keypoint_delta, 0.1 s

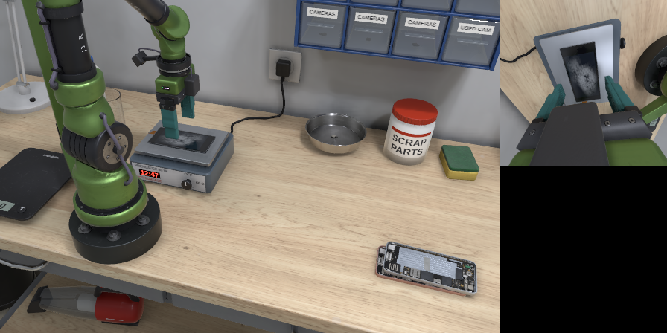R -150 537 871, 0 100 0, -28 0 -96, 78. Camera 656, 0 60 80, 100 -1 0

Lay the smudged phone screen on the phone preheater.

R500464500500500500500500500
